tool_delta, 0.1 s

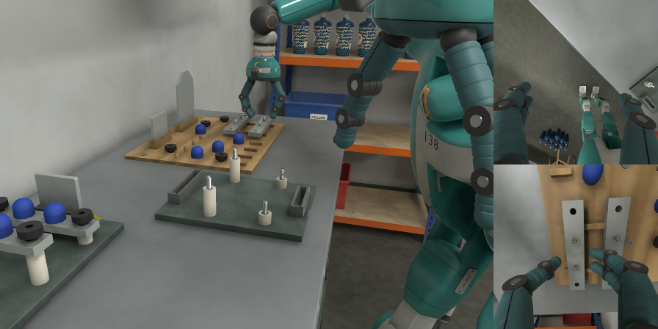R 46 269 1079, 0 100 0, -96 0 27, 42, tips 0 -31 146, 12 29 146, -12 29 146. L 121 104 280, 0 100 0, -42 0 91, 126, tips 0 75 145, 12 -74 147, -12 -74 147. Base. Camera 1180, 1 36 93, 100 -2 0

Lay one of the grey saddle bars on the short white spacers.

R501500504t500500500i500500500m500500500 L500500500 B500500500
